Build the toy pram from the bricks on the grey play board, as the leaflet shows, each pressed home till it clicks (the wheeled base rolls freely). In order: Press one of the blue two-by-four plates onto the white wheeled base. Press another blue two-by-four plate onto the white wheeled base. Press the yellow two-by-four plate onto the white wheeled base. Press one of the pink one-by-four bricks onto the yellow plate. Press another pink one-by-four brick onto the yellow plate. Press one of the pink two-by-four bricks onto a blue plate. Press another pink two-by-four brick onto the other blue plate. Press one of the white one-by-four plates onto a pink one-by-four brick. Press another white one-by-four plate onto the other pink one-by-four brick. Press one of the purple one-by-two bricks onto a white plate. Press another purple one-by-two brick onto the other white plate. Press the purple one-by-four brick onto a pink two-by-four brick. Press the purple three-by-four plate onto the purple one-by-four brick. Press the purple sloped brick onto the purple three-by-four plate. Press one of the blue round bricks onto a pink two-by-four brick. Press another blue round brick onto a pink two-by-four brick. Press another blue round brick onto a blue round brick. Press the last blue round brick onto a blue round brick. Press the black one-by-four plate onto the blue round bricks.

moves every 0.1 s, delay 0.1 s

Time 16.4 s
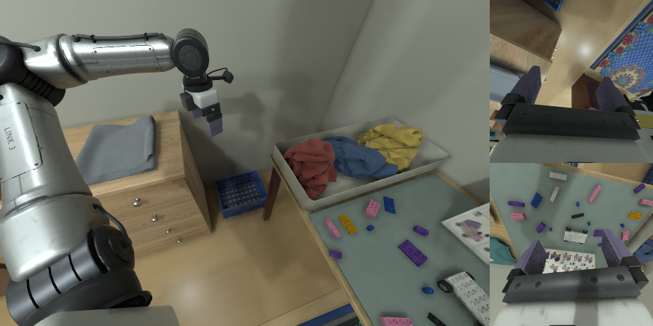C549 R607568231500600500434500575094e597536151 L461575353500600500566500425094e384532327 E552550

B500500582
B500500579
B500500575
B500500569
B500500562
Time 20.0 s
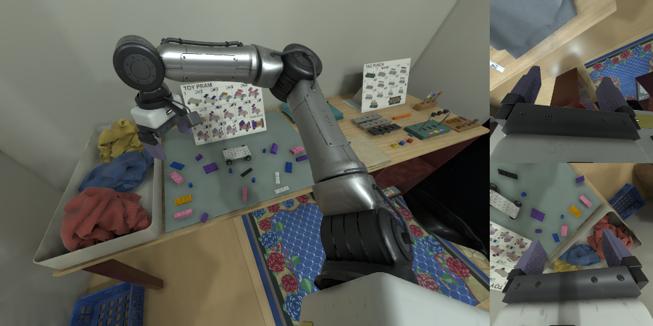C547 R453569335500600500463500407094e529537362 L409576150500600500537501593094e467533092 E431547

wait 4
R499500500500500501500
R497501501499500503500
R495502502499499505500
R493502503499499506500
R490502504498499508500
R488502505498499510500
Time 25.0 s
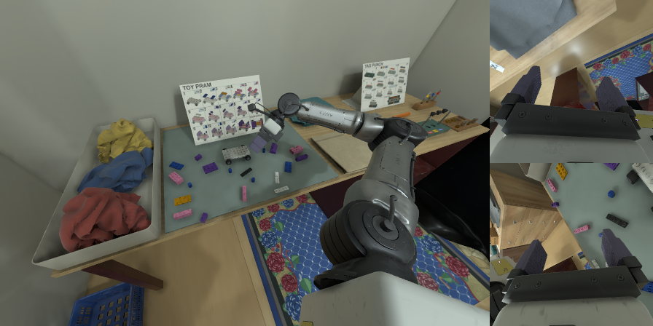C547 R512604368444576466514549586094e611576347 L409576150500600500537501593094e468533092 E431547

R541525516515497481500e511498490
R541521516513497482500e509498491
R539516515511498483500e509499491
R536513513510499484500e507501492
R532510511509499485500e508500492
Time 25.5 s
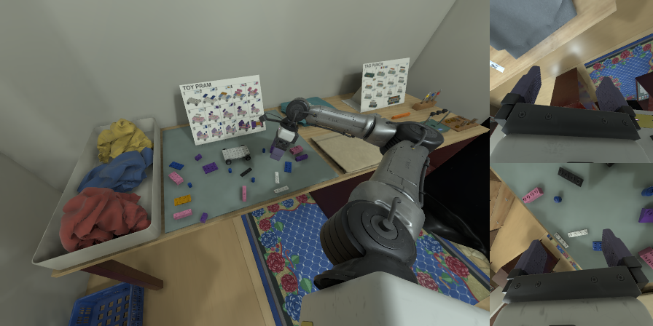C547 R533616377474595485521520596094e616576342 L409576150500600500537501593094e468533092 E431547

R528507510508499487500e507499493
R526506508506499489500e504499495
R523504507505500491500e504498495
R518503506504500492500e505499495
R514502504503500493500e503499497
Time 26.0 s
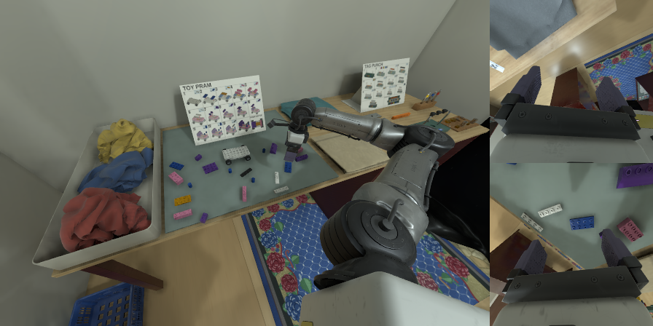C547 R547619381494600497522504597094e619576339 L409576150500600500537501593094e468533092 E431547

R509501503502500495500e501499499
R506500501
R503500501501500499500
R501500500
hold
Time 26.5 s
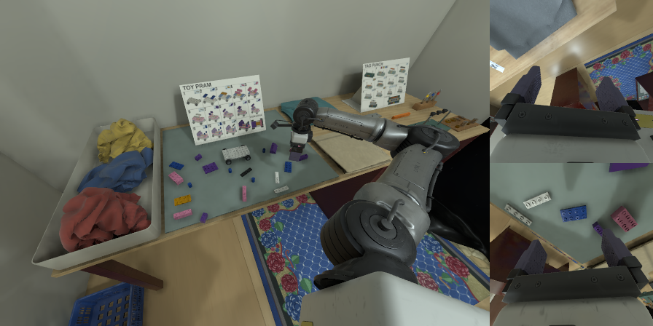C547 R551619382500600500522500597094e620575338 L410576150500600500537501593094e468533092 E431547

hold
R500501500
R500504501
R499513501
R499523502
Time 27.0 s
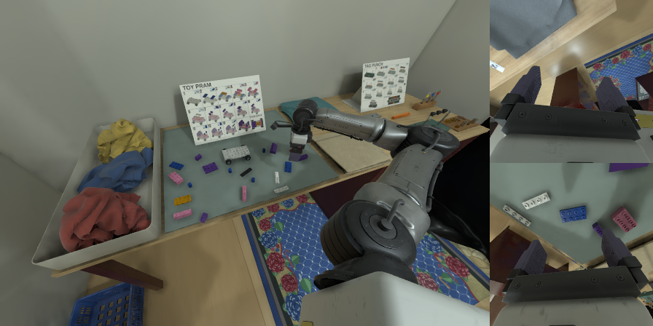C547 R551622382500600500522500597094e620575338 L409576150500600500537501593094e468533092 E431547

R499531502e498504502
R499535503500500500482e496506504
R499535503e495505505
R500532503e496505504
R500522501e498504502
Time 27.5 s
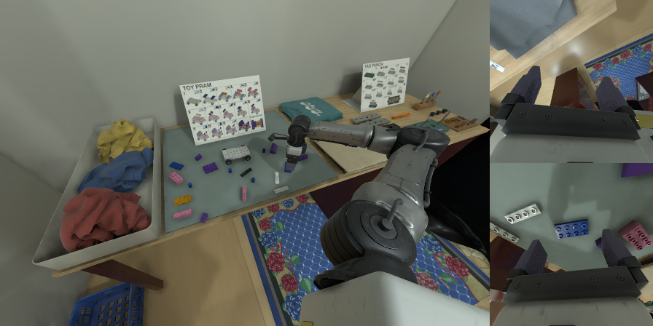C547 R550639384500600500522500597084e618578340 L409576150500600499537501593094e468533092 E431547

R500512500e499502501
R500505500e499500501
Re499499501
hold
hold
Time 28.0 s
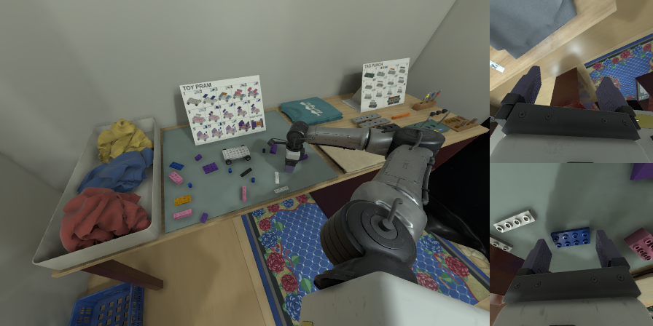C547 R550643384500600500522500597076e617578341 L409576150500600500537501593094e468533092 E431547

hold
R500503500500501500500
R500507500
R500509500
R500508500
R500506500
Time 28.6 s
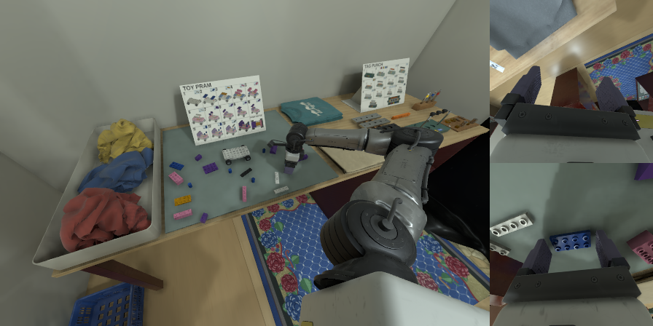C547 R550646384500600500523500597076e617578341 L409576150500600500537501593094e468533092 E431547

R500504500
R500502500
hold
R500500500500500501478
hold
R500500500500500500500
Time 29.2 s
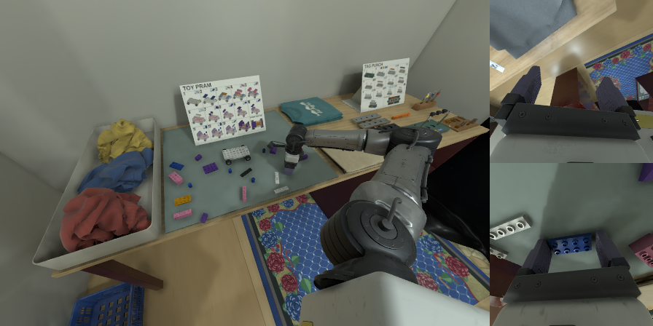C547 R550647384499600500523500597076e617578341 L409576150500600500537501593094e468533092 E431547

R500500500
hold
hold
hold
hold
R497493501
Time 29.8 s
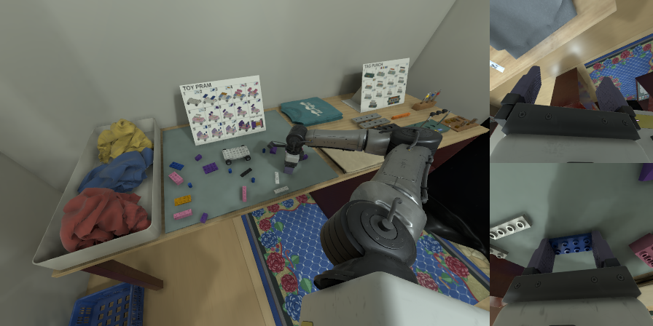C547 R550647384500600500523500597063e617578341 L409576150500600500537501593094e468533092 E431547

R492485503500498500500
R480476509500494500500e488501512
R467471515500490500500e479499521
R454478520500486500500e464498532
R446490523500484500500e455498536
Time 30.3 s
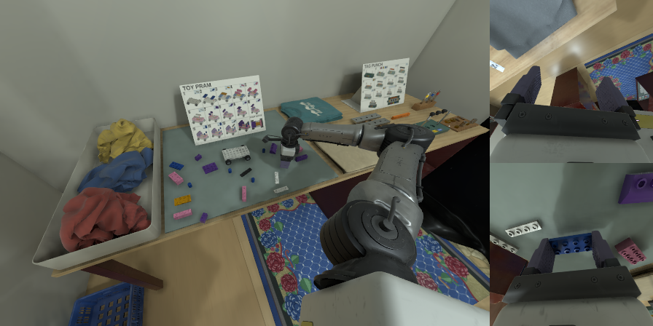C547 R540637388500600500513500599063e608577350 L409576150500600499537501593094e468533092 E431547

R443497524500483500500
R442500524501483500500
R444501523501483500500
R447500522500484500500
R456502519500487501500
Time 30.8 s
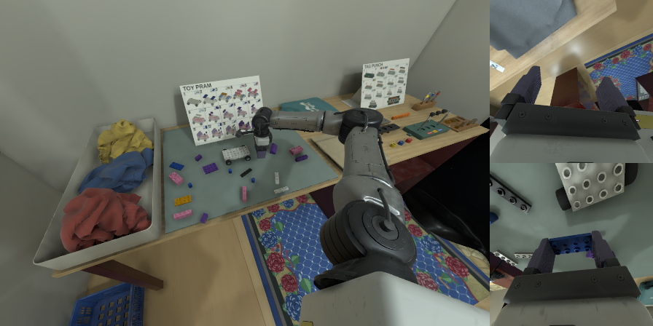C547 R511636401500600500482500598063e580575366 L409577150500600499537501593094e468533092 E431547

R467503514501490501500
R482504508
R493504503500498500500
R499503501
hold
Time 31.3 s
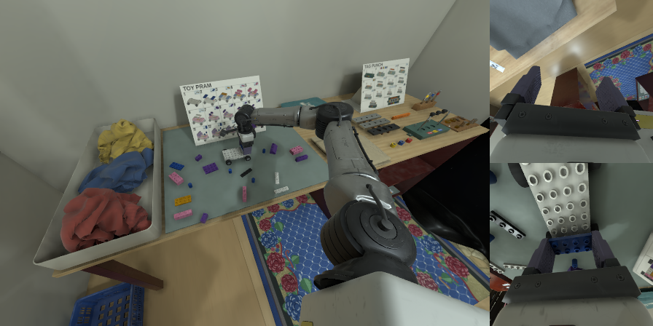C547 R499637406500600499471500596063e570574369 L409576150500600499537501593094e468533092 E431547

hold
R500500500
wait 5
R501501501
R501502501
R501503500
R500503500
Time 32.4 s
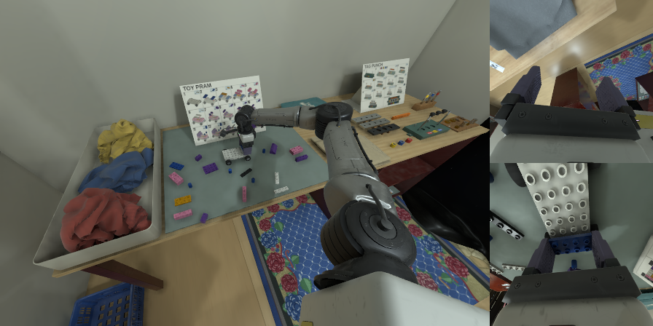C547 R499638406500600500471500596063e570574369 L409576150500600500537501593094e468533092 E431547

R500504500
R500506500
R500507500
R501509500
R501511500
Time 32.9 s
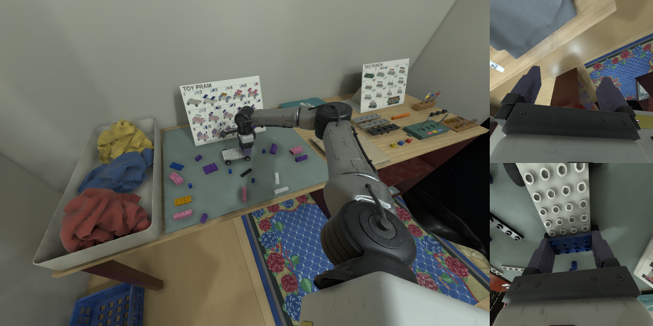C547 R499639406499600499471501596063e570574369 L409577150500600500537500593094e468533092 E431547

R501512500
hold
hold
R502507500
R502504500
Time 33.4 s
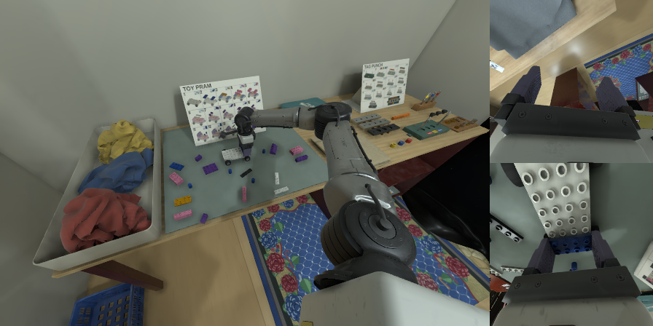C547 R499640406500600499471501596063e569575369 L409577150500600500537500593094e468534092 E431547

R501502500
R500500500
hold
hold
hold
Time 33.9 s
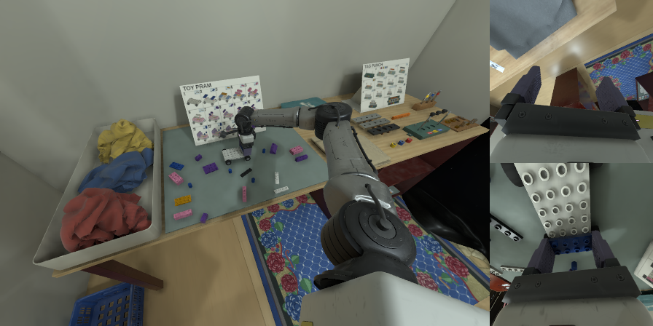C547 R499639406500600499471501596063e569574369 L409576150500600500537501593094e468533092 E431547

R500500500500499500510
R500500500500499500506
hold
hold
hold
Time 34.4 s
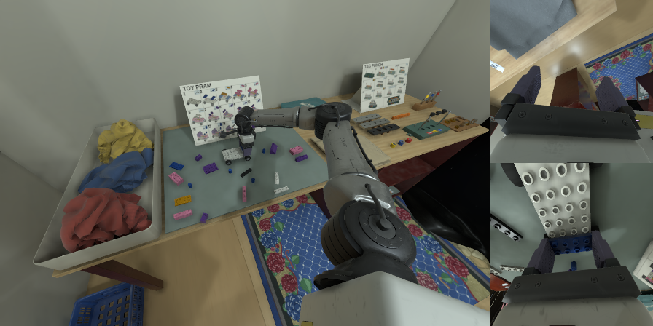C547 R499639406500600499470501595069e569575369 L409576150500600500537501593094e468533092 E431547

hold
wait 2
R500492500
R498484499500500500507
R490477498500497500500
R479475495500493500500
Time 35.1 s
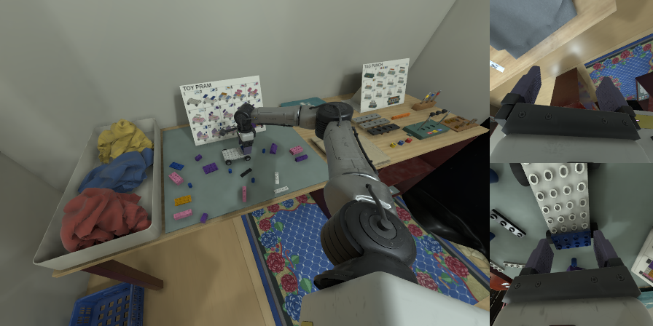C547 R498634406500600499468501595074e569574369 L410576150500600500537501593094e468533092 E431547

R462483491500489500500
R448493487500485500500
R440500485500482499500e448494505 Le500500501
R438500484501481500500
R438499485501481500500
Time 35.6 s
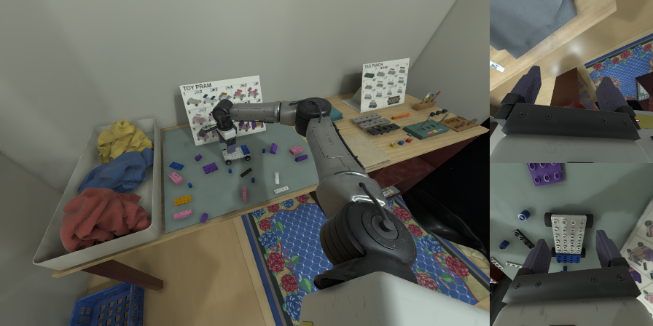C547 R471629399500600500444500583076e547571372 L409576150500600499537501593094e468533092 E431547

R438500484500481500500
R437501484500481501500
R437500484500481501500
R438500485500481500500
R438500485500481500500
